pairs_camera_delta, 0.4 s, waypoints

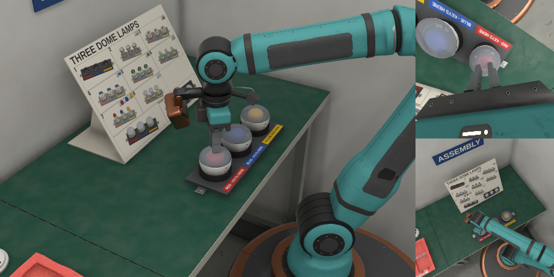R 19 16 1246, 0 82 57, 18 56 -81, 15. Camera 1612, 0 -82 -57

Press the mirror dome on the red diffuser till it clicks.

position x=+5 y=-49 z=-33 rotation rx=-0.2 ry=+0.6 rz=+0.2 grip=+67
